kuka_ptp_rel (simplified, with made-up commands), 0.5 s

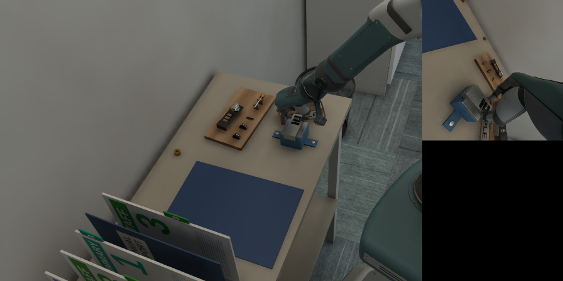R joints 3 5 141 -4 -28, 469 -27 73, 5 -28 -96, 95 31 -4, 15, tips 15 26 125, 16 68 126, 6 44 72. Torso joints 518. Base. Camera -109 666 1008, 55 -39 -74, -70 -69 -16

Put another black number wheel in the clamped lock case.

PTP_REL {A1 -1.38, A2 -0.88, A3 -2.33, A4 3.48, A5 2.03}
GRIP(15.2)
SET_middle({middle_x 0.0, middle_y -0.1, middle_z 1.0})
